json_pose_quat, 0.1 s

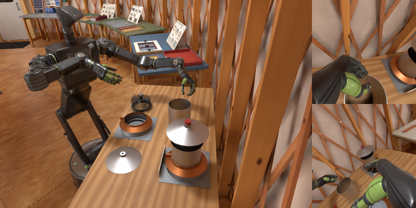R 410 49 430, 34 81 -48, 91 -41 -6, 96, tips 15 -12 123, 21 106 124, 4 106 125, -13 107 122, -28 104 102. L 674 373 249, 19 -66 -72, -85 -48 21, 19, tips 15 -30 124, 21 -63 125, 4 -63 125, -12 -64 121, -28 -66 109. Base. Camera 1385 -637 943, -59 61 -53, 73 68 -4
{"right": {"position": [0.410, 0.049, 0.430], "rotation": [0.296, -0.731, -0.454, -0.414], "gripper": 0.096, "thumb": [0.015, -0.012, 0.123], "index": [0.021, 0.106, 0.124], "middle": [0.004, 0.106, 0.125], "ring": [-0.013, 0.107, 0.122], "little": [-0.028, 0.104, 0.102]}, "left": {"position": [0.674, 0.373, 0.249], "rotation": [0.267, 0.820, -0.436, 0.259], "gripper": 0.019, "thumb": [0.015, -0.030, 0.124], "index": [0.021, -0.063, 0.125], "middle": [0.004, -0.063, 0.125], "ring": [-0.012, -0.064, 0.121], "little": [-0.028, -0.066, 0.109]}, "base": [0.000, 0.000, 0.000]}

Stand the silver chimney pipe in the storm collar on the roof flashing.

{"left": {"position": [0.687, 0.392, 0.237], "rotation": [0.261, 0.842, -0.369, 0.295], "index": [0.021, -0.064, 0.125], "middle": [0.004, -0.064, 0.125]}}
